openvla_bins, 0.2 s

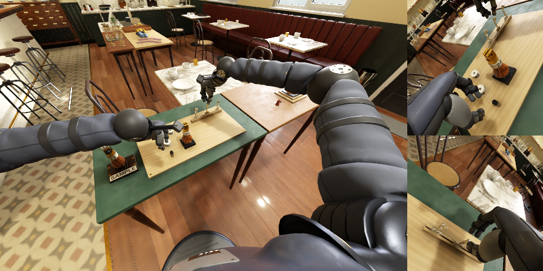R 18 -179 700, 0 67 74, -51 -64 58, 15, tips 15 33 124, 23 63 125, 6 63 125, -10 40 66, -21 39 59. L -155 31 524, 0 68 73, 5 73 -68, 21, tips 15 -29 124, 24 -64 125, 6 -64 125, -10 -40 65, -21 -39 59. Base. Camera 1336, 0 -67 -74

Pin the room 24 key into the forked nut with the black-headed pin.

128 129 131 128 128 128 20 128 122 130 128 131 130 128 130 130 128 129 129 128 128 129 138 136 143 129 131 129 62 128 133 128 128 125 129 128 125 129 128 128 128 128 128 129 128 128 128
